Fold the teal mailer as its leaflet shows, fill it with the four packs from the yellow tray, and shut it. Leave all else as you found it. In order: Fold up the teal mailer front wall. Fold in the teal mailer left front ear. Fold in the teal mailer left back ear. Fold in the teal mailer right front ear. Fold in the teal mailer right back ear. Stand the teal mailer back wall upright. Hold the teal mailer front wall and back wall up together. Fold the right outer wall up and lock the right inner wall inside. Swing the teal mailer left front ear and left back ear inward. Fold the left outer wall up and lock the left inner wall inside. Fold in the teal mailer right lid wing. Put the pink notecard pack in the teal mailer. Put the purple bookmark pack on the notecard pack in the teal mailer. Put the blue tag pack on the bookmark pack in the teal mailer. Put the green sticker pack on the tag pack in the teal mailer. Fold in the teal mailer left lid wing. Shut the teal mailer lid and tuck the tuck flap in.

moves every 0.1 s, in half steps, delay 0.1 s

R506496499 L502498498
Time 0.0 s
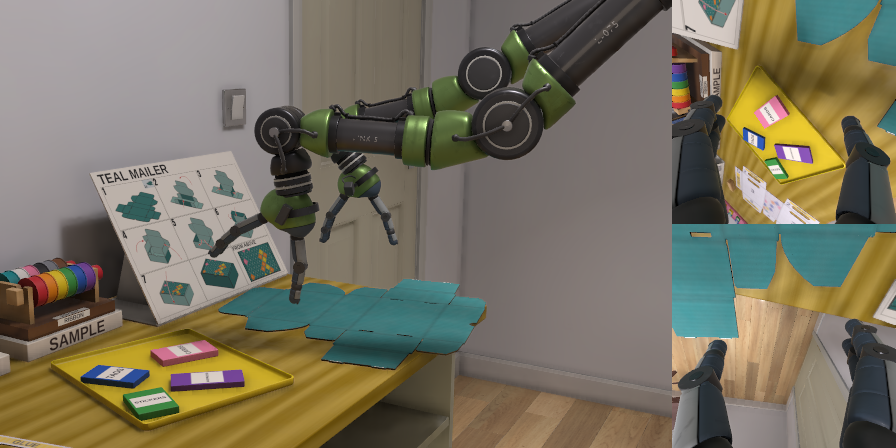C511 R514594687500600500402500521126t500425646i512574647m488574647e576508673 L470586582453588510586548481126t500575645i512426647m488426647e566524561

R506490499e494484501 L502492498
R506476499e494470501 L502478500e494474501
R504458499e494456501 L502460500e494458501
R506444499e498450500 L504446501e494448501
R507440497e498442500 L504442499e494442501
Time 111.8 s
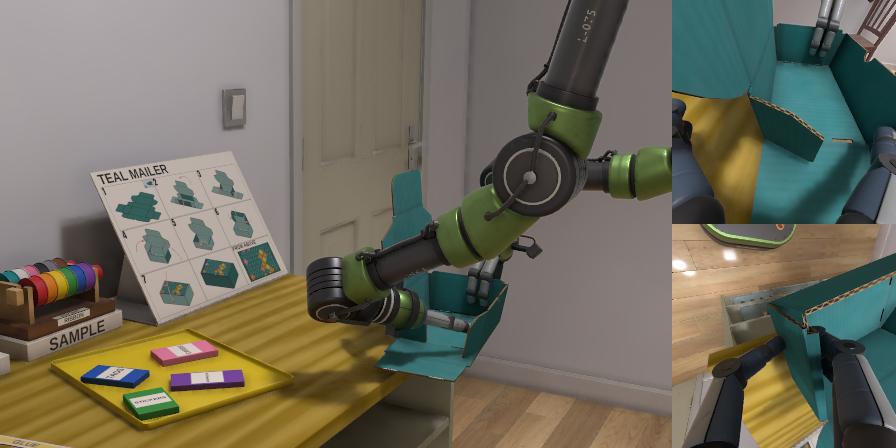C511 R569612626470589466457455422005t500494643i512514645m488518646e652537588 L534607582530542586593505465126t500601629i512400630m488400630e566535509

R500500498 L500500500
hold
Lt500504497
R500500500 L500500498
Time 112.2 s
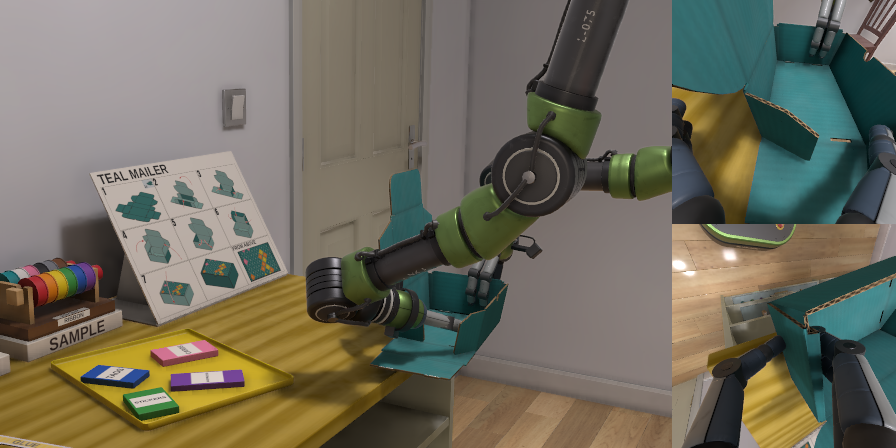C511 R569611626470589466457455422005t500494643i512514645m488518646e652537588 L534607582530542586593505465126t500598630i512400630m488400630e566535510

Lt500505496
hold
hold
hold
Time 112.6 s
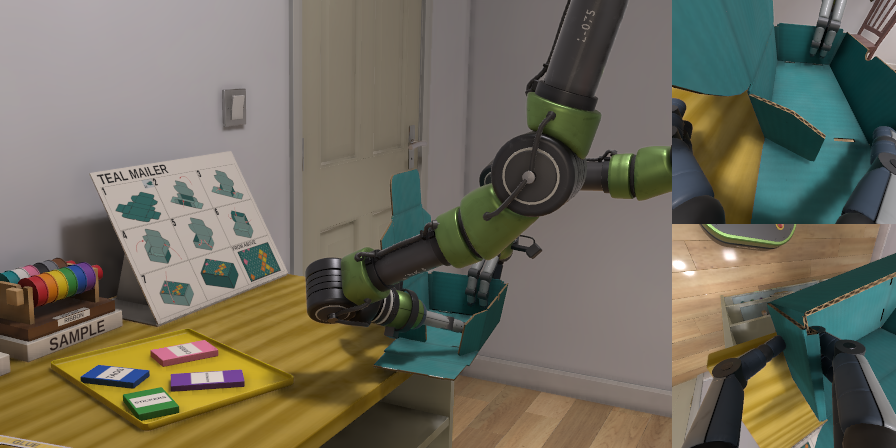C511 R569611626470589466457455422005t500494643i512514645m488518646e652537589 L534607582530542586594505465126t500601628i512400630m488400630e566535510

hold
hold
L498496489501492504500
L491492480503482509500t500501499
R500500498 L486488465502476511500
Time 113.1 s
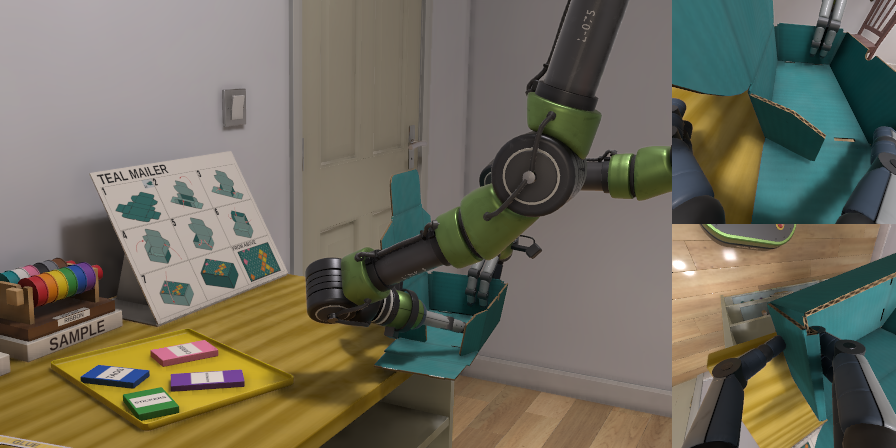C511 R569611626470589466457455422005t500494643i512514645m488518646e651537589 L533607582529542586594506466126t500602628i512400630m488400630e566535509

L479482454502474511500
L472480447501476508500
L469480444501478506500
L466480446501484504500
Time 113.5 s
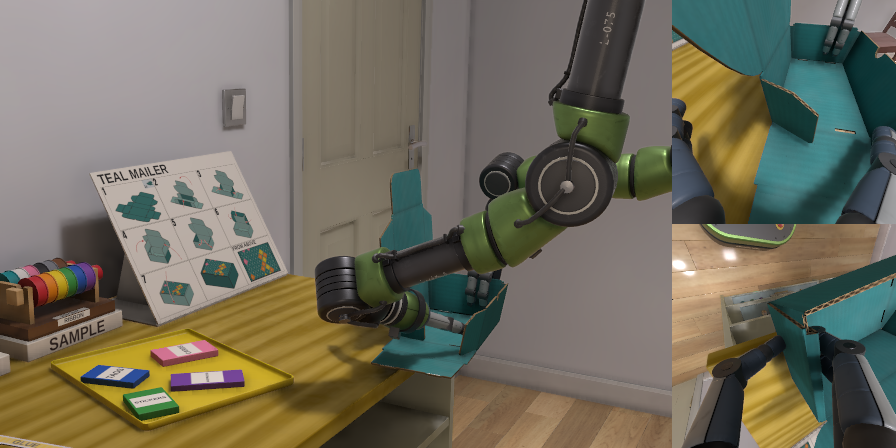C511 R569611626470589466457455422005t500494643i512514645m488518646e651537589 L530605576515542589597511479126t500601628i512400630m488400630e575537504

R500500500500502500500 L468480448502488502500
R500498498507500495500 L471482455502490502500
R499498496514500490500 L478486462
R499498494521500483500 L486492475500496502500t500501499
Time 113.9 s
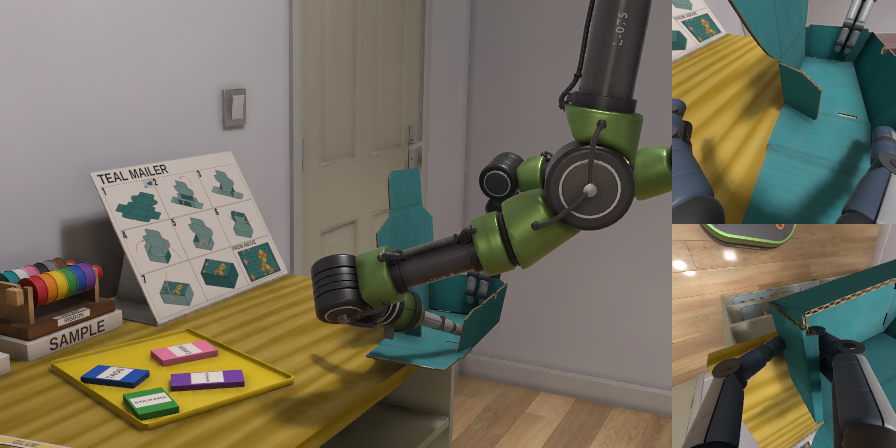C511 R569611626470589467456456421004t500494644i512514645m488517645e651537589 L524602568507542591598513487126t500601628i512400630m488400630e579537502

R497496493526500480500 Lt500500499
R497496493526500478500 Lt500499500
R497496495523500482500t500513494i500490496m500480490 Lt500501499
R498498498514500486500 Lt500503498
